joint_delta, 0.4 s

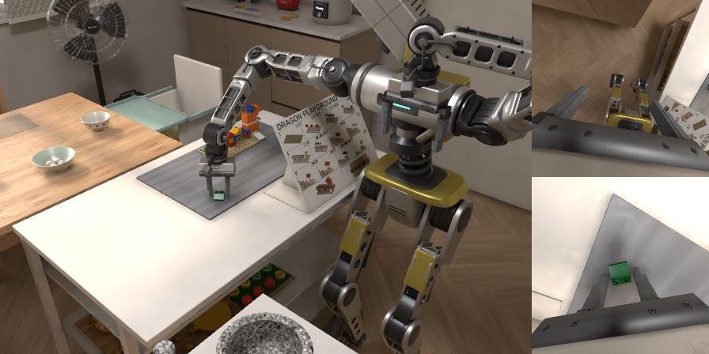R joints 41 89 -75 100 -97 57 -29, 308 -486 29, 0 0 -100, 66 -75 0, 44. L joints 144 42 -103 112 135 -98 69, 309 146 446, 0 0 -100, 0 -100 0, 110. Torso joints 409. Base. Camera 1195 583 924, -61 -59 -52, -69 72 -1

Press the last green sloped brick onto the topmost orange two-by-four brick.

R499498499498499498501460 B500500500
